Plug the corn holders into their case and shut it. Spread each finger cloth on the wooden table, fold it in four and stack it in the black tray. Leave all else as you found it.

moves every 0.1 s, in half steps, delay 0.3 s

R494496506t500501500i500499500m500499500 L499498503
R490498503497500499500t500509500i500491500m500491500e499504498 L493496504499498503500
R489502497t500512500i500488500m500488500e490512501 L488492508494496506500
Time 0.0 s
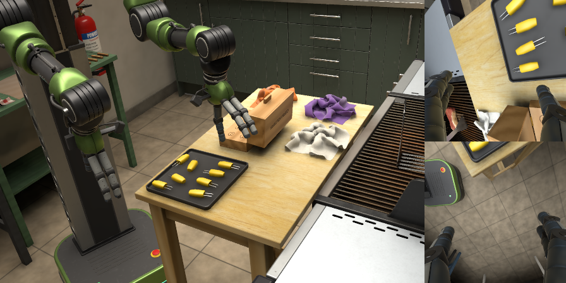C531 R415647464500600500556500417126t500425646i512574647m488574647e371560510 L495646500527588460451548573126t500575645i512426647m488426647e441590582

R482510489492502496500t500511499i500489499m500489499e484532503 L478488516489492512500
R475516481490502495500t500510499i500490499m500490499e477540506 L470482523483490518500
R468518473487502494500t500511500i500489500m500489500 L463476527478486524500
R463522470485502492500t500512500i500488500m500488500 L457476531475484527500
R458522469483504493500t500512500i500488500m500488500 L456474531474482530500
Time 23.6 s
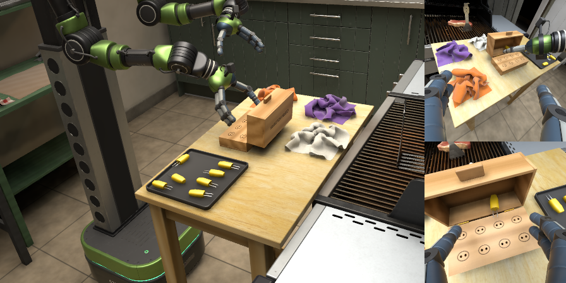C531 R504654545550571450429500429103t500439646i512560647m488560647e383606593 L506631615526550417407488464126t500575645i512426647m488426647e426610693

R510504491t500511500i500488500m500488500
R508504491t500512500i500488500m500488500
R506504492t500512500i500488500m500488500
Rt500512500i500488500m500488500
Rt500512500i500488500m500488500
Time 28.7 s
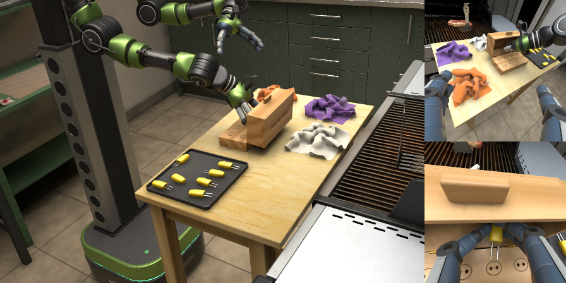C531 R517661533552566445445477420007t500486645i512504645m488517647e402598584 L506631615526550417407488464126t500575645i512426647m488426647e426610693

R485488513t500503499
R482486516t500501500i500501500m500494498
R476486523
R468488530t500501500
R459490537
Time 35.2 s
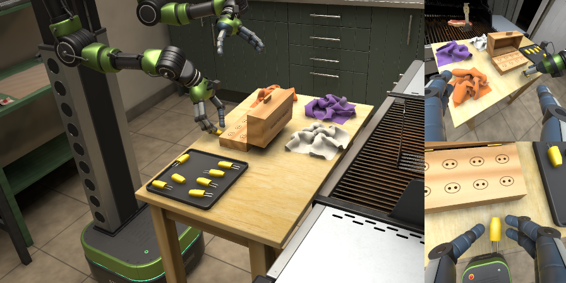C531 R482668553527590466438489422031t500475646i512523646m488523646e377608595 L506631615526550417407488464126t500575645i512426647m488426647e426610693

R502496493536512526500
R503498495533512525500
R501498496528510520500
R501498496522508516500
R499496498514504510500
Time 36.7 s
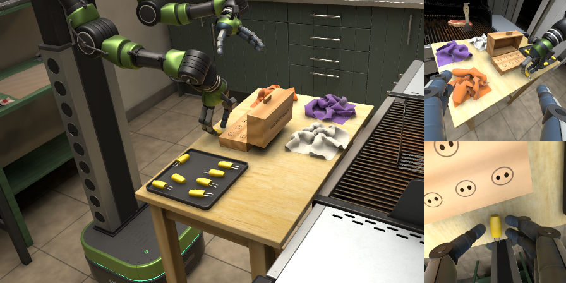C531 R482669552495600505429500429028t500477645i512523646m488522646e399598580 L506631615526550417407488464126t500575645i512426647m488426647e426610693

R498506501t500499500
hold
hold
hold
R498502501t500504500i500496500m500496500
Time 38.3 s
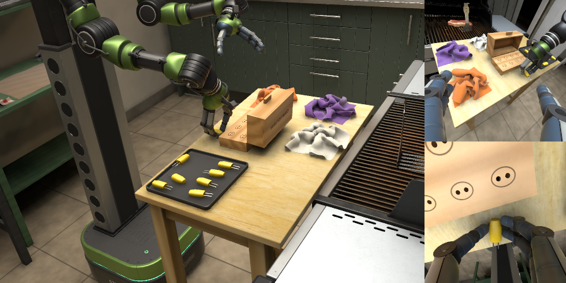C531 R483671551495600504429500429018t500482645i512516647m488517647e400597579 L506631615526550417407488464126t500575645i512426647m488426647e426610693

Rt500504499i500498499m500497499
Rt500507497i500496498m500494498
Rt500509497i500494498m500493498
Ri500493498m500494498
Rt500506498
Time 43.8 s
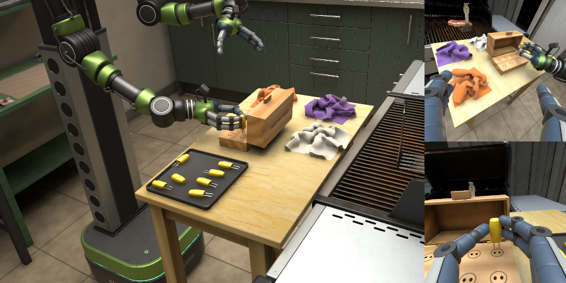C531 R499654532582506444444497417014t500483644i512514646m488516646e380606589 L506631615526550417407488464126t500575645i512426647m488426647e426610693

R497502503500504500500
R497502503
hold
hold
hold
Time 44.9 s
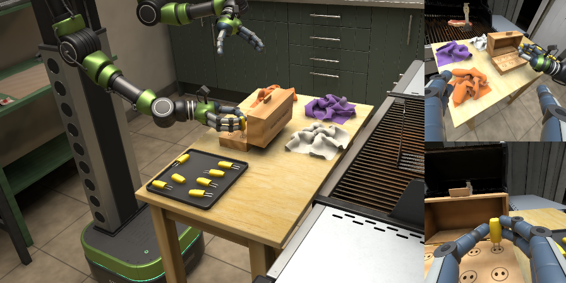C531 R499655532580505441441497419014t500483644i512514646m488516646e381606590 L506631615526550417407488464126t500575645i512426647m488426647e426610693

R498506501
R496506501
R496506501t500505499i500493497m500494498
R498506501
R498506501
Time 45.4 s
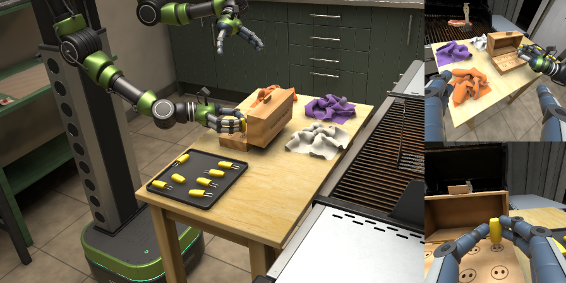C531 R499656532581505441441497419014t500483644i512514646m488516646e382606589 L506631615526550417407488464126t500575645i512426647m488426647e426610693

R498504501
R498502501
hold
hold
Rt500507498i500494498
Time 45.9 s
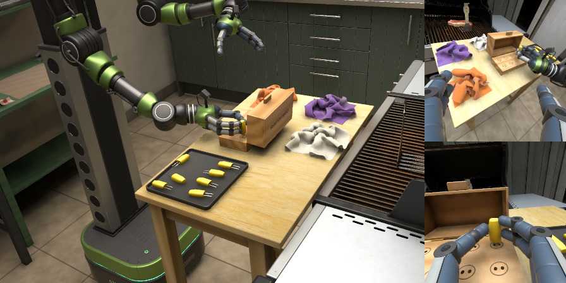C531 R499658532580505441441497419014t500482645i512513646m488515646e383606588 L506631615526550417407488464126t500575645i512426647m488426647e426610693

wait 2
R498500501t500510496i500491497m500492497
R498502501t500511496
R498504501m500491497
R498506501t500511496
R498506501
hold
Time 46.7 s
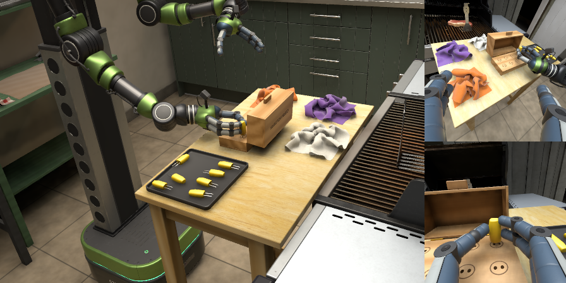C531 R499659532580505441441497419014t500483645i512513646m488515646e383605588 L506631615526550417407488464126t500575645i512426647m488426647e426610693

R496506501
R498506501
R498506501
R498504501
hold
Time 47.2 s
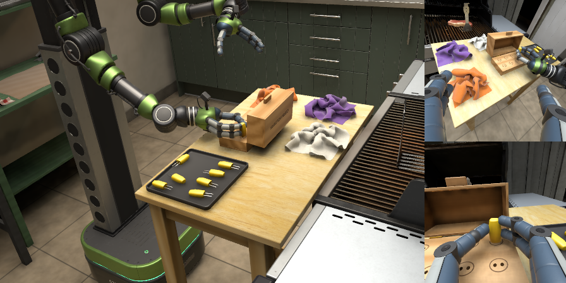C531 R499660532581505441441497419014t500483645i512513646m488515646e385605587 L506631615526550417407488464126t500575645i512426647m488426647e426610693

hold
hold
R498500501t500509497i500492497m500493498
R498498501t500507498i500493498m500494498
Rt500506498i500494498m500495498
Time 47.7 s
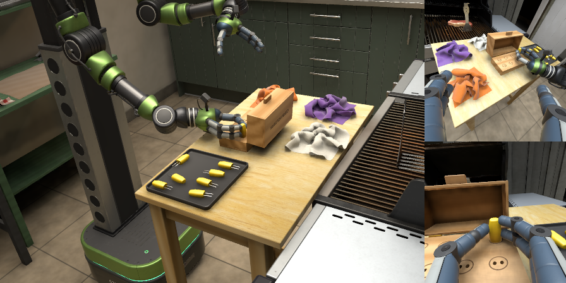C531 R499661532580505441441497419014t500483645i512513646m488515646e386605587 L506631615526550417407488464126t500575645i512426647m488426647e426610693

R496496501i500495498
Rt500505498m500496498
R498494501m500496499
R498496501t500505499i500496499m500497499
hold
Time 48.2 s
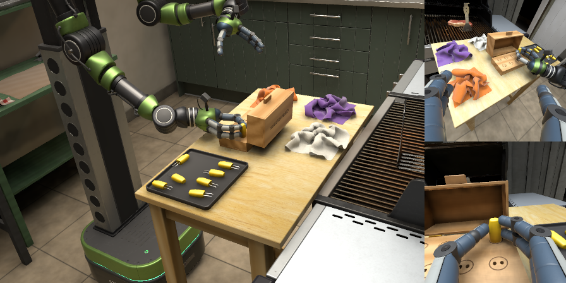C531 R499661532580505441441497419014t500483645i512513646m488515646e385605587 L506631615526550417407488464126t500575645i512426647m488426647e426610693

hold
R496494501t500510497i500492497m500493498
R496492501t500516493i500487495m500488496
Rt500518492i500485494m500486495
hold
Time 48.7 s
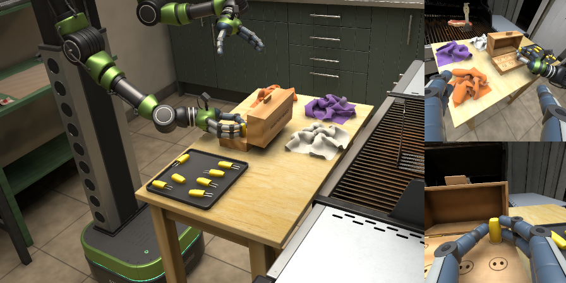C531 R499660532580505441441497419015t500482646i512513646m488515646e385605587 L506631615526550417407488464126t500575645i512426647m488426647e426610693

R496500501
R498504501i500485494
R498506501
R498506501
R498506501
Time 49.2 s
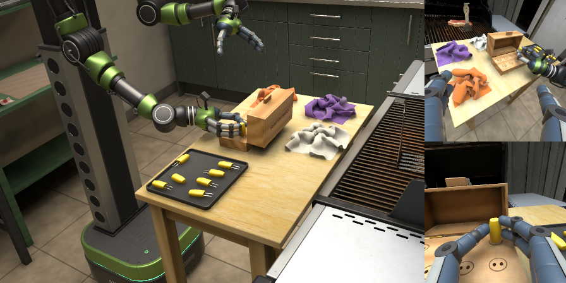C531 R499660532580505441441497419013t500484645i512513646m488515646e384605588 L506631615526550417407488464126t500575645i512426647m488426647e426610693

hold
R498506501
hold
R498506501
R496506501
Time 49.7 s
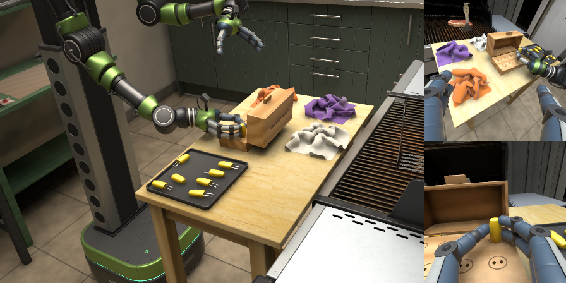C531 R499661532581505441441497419013t500484645i512513646m488515646e385605587 L506631615526550417407488464126t500575645i512426647m488426647e426610693

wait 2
R496504501t500513495i500488495m500489496
R496500501t500510496i500490496m500491497
R496498501t500508497i500491497m500492498
Rt500507498i500492497m500493498
R498496501t500507498i500493497m500494498
R498494501t500506498m500495498
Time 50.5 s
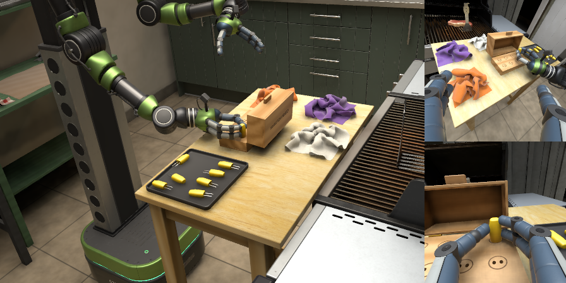C531 R499661532581505441441497419013t500484645i512513646m488515646e386605587 L506631615526550417407488464126t500575645i512426647m488426647e426610693

Rt500506498i500494498
Ri500495498
Rt500506499m500496499
hold
Rt500505498
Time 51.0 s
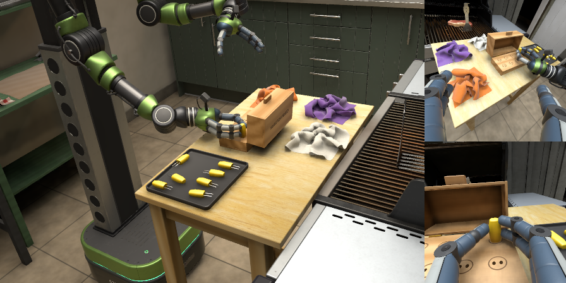C531 R499660532580505441441497419014t500483645i512513646m488515646e385605587 L506631615526550417407488464126t500575645i512426647m488426647e426610693

hold
Rm500497499
R498500501i500496499
R498502501
hold
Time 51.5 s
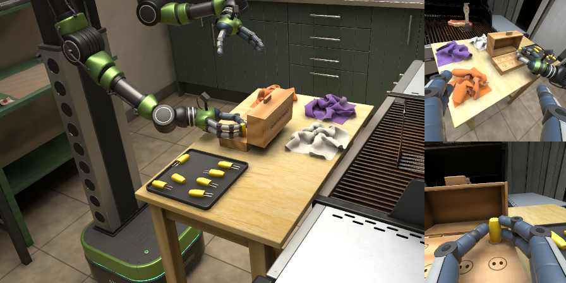C531 R499660532580505441441497419015t500482645i512513646m488515646e384605587 L506631615526550417407488464126t500575645i512426647m488426647e426610693

R498502501
hold
hold
hold
Rt500503499i500497499m500498499
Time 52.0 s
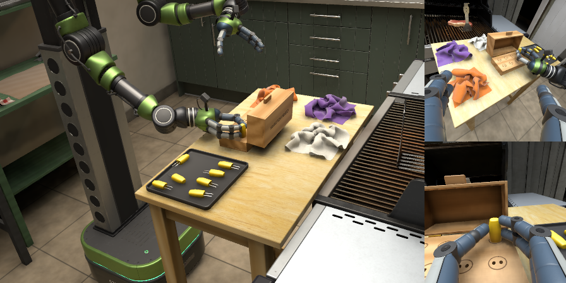C531 R499661532580505441441497419015t500482645i512514646m488515646e385605587 L506631615526550417407488464126t500575645i512426647m488426647e426610693

Rt500499500i500499500m500499500
Rt500498500i500502500m500501500
Rt500497500i500503500m500503500
Rt500497500i500504500m500505500
Rt500497500i500505500
Rt500499500i500505500m500503500
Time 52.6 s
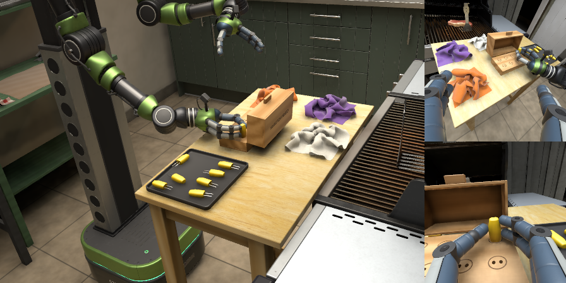C531 R499661532580505441441497419018t500480645i512515647m488516646e385605587 L506631615526550417407488464126t500575645i512426647m488426647e426610693

Rt500499500m500502500
hold
hold
hold
R488496508
R477494514
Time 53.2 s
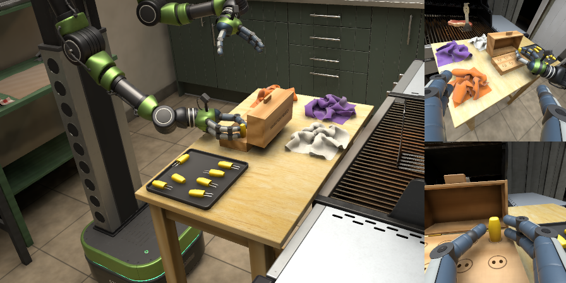C531 R499661532580505441441497419027t500477645i512521647m488521646e385605587 L506631615526550417407488464126t500575645i512426647m488426647e426610693

R469490521
R463486523499500498500
R462482525495496497500
R461480523491490499500
R465480516485480499500
R470484506479470499500
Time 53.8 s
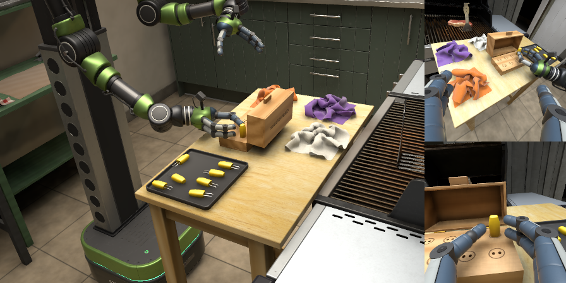C531 R495660535580505441441497419027t500477645i512521647m488521646e379607591 L506631615526550417407488464126t500575645i512426647m488426647e426610693

R472486499475464500500
R472488492473462502500
R469488489475462506500
R467490488474464511500
R465490484473464513500
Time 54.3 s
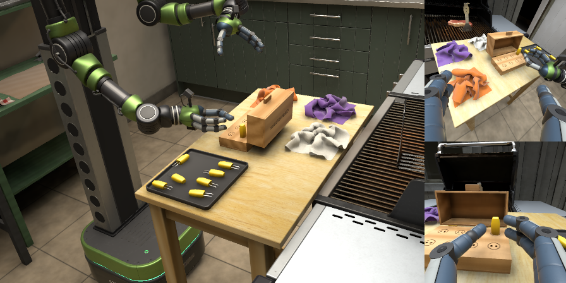C531 R489656538588498453453488412027t500477645i512521647m488521646e373608592 L506631615526550417407488464126t500575645i512426647m488426647e426610693

R467490482473466515500
R465490478472468518500
R465492476473468521500
R464492474472470524500
R465490471473472528500
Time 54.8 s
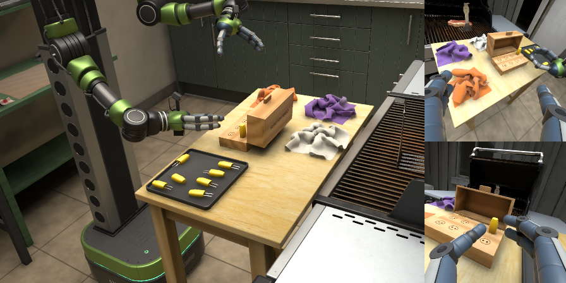C531 R482654535598499481482466408027t500477645i512521647m488521646e374607586 L506631615526550417407488464126t500575645i512426647m488426647e426610693

R463492472474476530500
R463494472475478532500
R465494471473480532500
R465494471473482534500
R466496473474486536500
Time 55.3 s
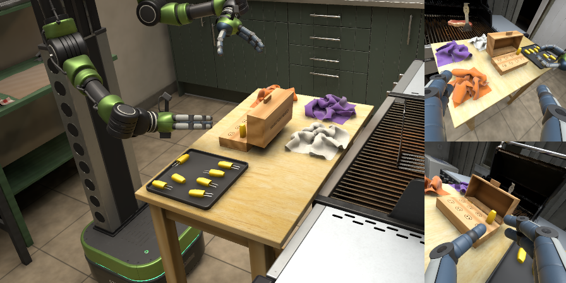C531 R475653530599515500508448415027t500477645i512521647m488521646e374606582 L506631615526550417407488464126t500575645i512426647m488426647e426610693

R466498473474488536500
R469498476474492536500
R472498478473494538500
R472498480473496538500
R475500481473498540500
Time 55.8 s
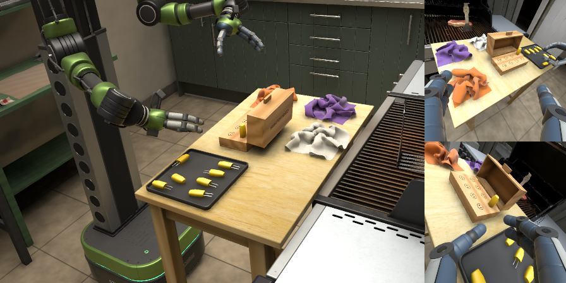C531 R468653525593537506530439427027t500477645i512521647m488521646e375606580 L506631615526550417407488464126t500575645i512426647m488426647e426610693

R475502483475502540500
R479502486475504540500
R479504488475508538500
R480504492475510538500
R482506495475512538500
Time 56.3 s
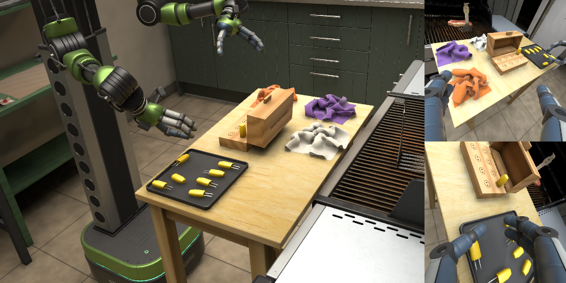C531 R462654520578562499549437440027t500477645i512521647m488521646e376605580 L506631615526550417407488464126t500575645i512426647m488426647e426610693

R485508499474514536500
R487508500476514535500
R490508501477516533500
R492506502482514527500
R495506504484512522500
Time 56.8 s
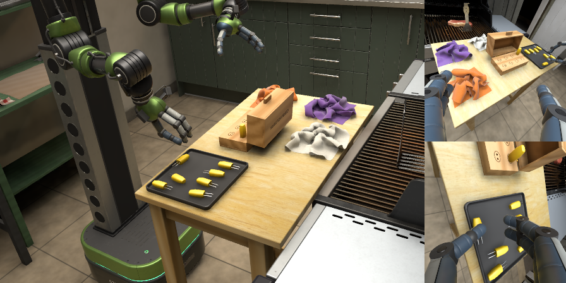C531 R458656518556580479563443447027t500477645i512521647m488521646e379606583 L506631615526550417407488464126t500575645i512426647m488426647e426610693

hold
hold
hold
hold
R498506501503500503500t500504500i500496500m500496500
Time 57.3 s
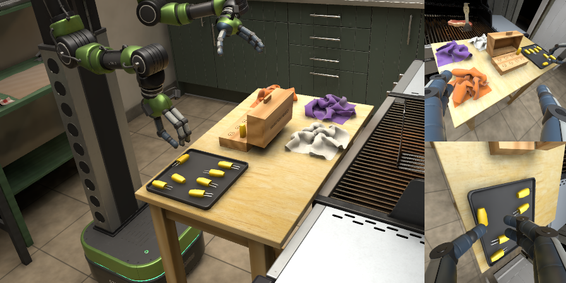C531 R456658517540585466567448448027t500477645i512521647m488521646e381605584 L506631615526550417407488464126t500575645i512426647m488426647e426610693

R500514500507500508500t500505500i500495500m500495500
R502524499510500511500i500495500
R502528499511500515500t500501500i500499500m500499500
R502526499511500515500t500504499i500496499m500497499
R500522500511500515500t500501500i500498500m500499500
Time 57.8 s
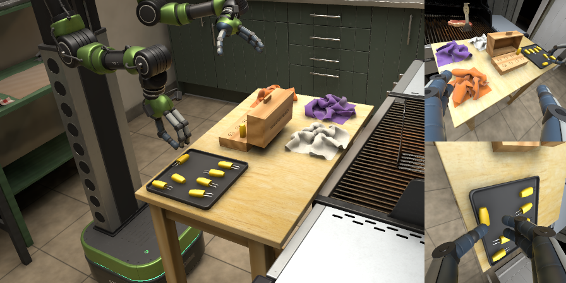C531 R456660517536588468569452446019t500481645i512517647m488517646e383605582 L506631615526550417407488464126t500575645i512426647m488426647e426610693

R500516500508500512500t500504499i500496499m500497499
R500512500508500512500t500500501i500500501m500499500
R500510500508500510500t500502500i500498500m500499500
R500508500508500510500t500499501i500501501m500500501
R503508497508500510500i500501500
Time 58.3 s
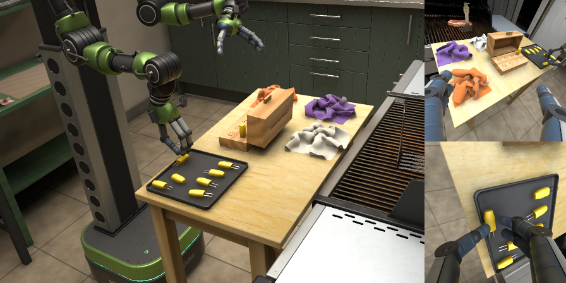C531 R457665517528592474573462443013t500484645i512514646m488515646e388602578 L506631615526550417407488464126t500575645i512426647m488426647e426610693

R505504496510500511500t500499500
R508502493511500513500
R509500495511500513500
R507500496511496513500
R505500496509492514500
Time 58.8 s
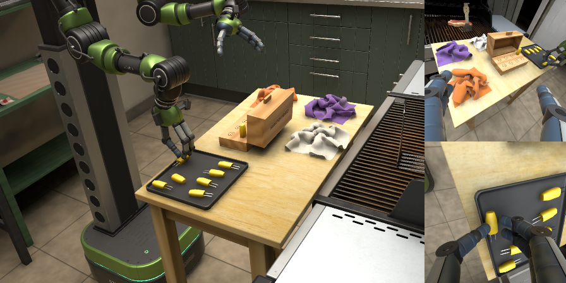C531 R457667517519596481576473441014t500484645i512515647m488515647e395598573 L506631615526550417407488464126t500575645i512426647m488426647e426610693

R503500497508490512500
R504500499508488512500
R502500499508488512500
R501500497508488512500
R503500497508488512500
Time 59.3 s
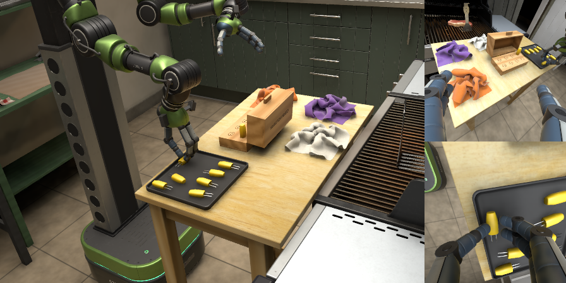C531 R459667516512599487580483443014t500484645i512515647m488515647e401593568 L506631615526550417407488464126t500575645i512426647m488426647e426610693

R503500497508488512500
R502498499505486509500
R502498499504484507500
R500498500502482506500
R502498499501480504500
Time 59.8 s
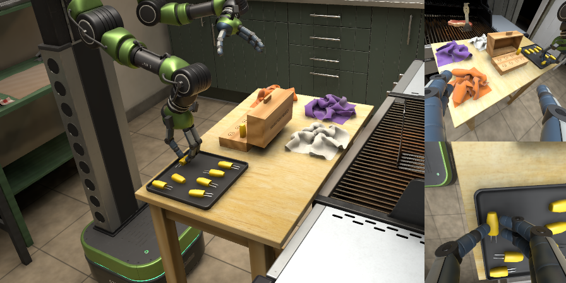C531 R460668515503600494587495451014t500484645i512515647m488515647e409584562 L506631615526550417407488464126t500575645i512426647m488426647e426610694

R502498499501480504500
R502498499501480504500t500500501
R502498499501482504500
R502498499501482502500
R501500497501482502500t500501500
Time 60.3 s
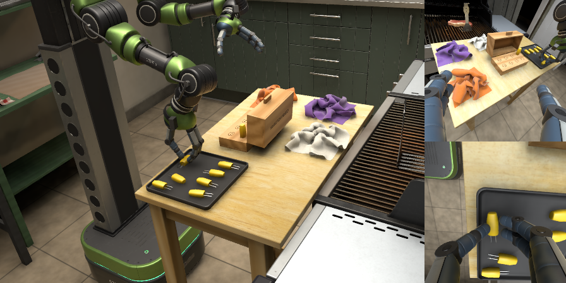C531 R460668515501600496592498462014t500484645i512515647m488515647e412581561 L506631615526550417407488464126t500575645i512426647m488426647e426610694

R501498497501482502500
R503498497500480500500
R504498499500480500500
R502500499500480500500
R502498499500482500500t500500499
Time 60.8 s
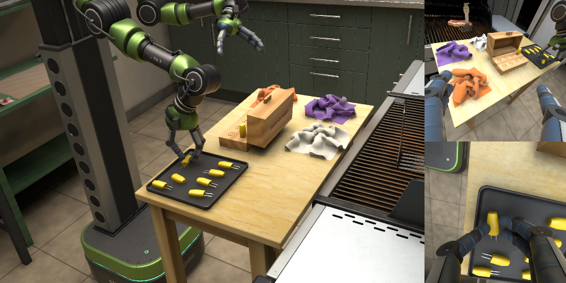C531 R461668514499600497597500474014t500484646i512515647m488515647e415578560 L506631615526550417407488464126t500575645i512426647m488426647e426610694

R502498499500482500500
R502498499500482500500
R502498499500482500500
R502498499498484501500
R500498500497488499500
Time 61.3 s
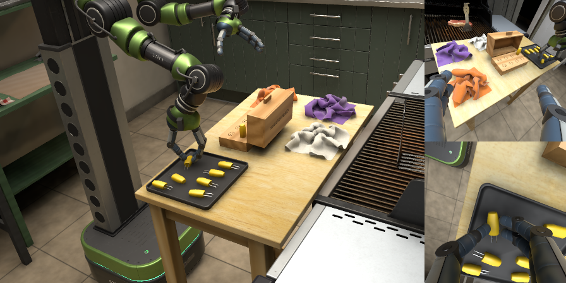C531 R462668513499600497599500488014t500484645i512515647m488515647e416577560 L506631615526550417407488464126t500575645i512426647m488426647e426610694

hold
hold
R496498501500500500500
R496498501
hold
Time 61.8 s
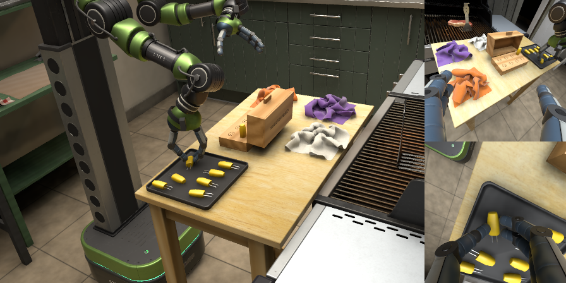C531 R463668513500600496600500497014t500484645i512515647m488515647e416579562 L506631615526550417407488464126t500575645i512426647m488426647e426610694

hold
Rt500492501i500507500m500507500
R497496503t500491501
R496496506497502499500t500493500
Rt500498500m500502500
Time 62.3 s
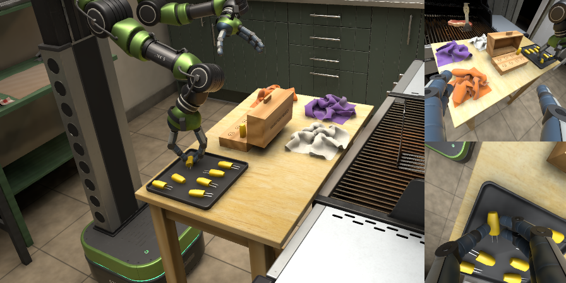C531 R463668513500600497600500497014t500484645i512515647m488515647e416578561 L506631615526550417407488464126t500575645i512426647m488426647e426610694

R496498506
R496498506498502501500t500501500
R496498506498502501500
R496498506496502501500
R496498506
